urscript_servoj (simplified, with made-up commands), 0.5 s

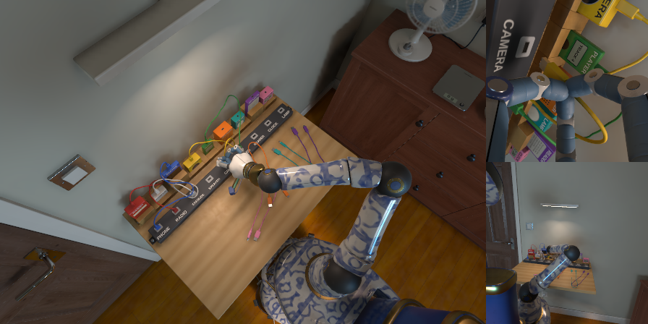R joints 76 48 96 124 73 -44 -99, 602 -36 98, 81 -2 -59, 59 -7 81, 0, tips 0 -7 132, 8 2 134, -8 3 135. Torso joints 395. Base. Camera 271 229 1052, 26 -29 -92, -73 -68 0
servoj([1.3318, 0.8294, 1.6832, 2.1710, 1.2798, -0.7598, -1.7275])
rq_move(255)
set_thumb([0.000, -0.007, 0.132])
set_index([0.008, 0.002, 0.134])
set_middle([-0.008, 0.003, 0.135])
set_torso([0.395])
set_base([0.000, 0.000, 0.0000])

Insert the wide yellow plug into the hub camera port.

servoj([1.2466, 0.7976, 1.6144, 2.1595, 1.3142, -0.8204, -1.6791])
rq_move(215)
set_thumb([0.000, 0.011, 0.116])
set_index([-0.021, -0.012, 0.102])
set_middle([0.020, -0.011, 0.102])
